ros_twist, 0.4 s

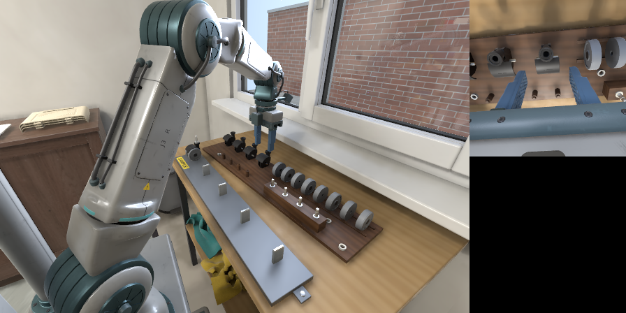R 531 294 100, 0 0 -100, 14 -99 0, 56. Camera 161 -264 407, 37 80 -47, 90 -43 -3

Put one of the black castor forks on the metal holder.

twist: {linear: {x: -0.003, y: -0.001, z: -0.092}, angular: {x: 0.00, y: 0.00, z: 0.00}}
gripper: {position: 0.056}
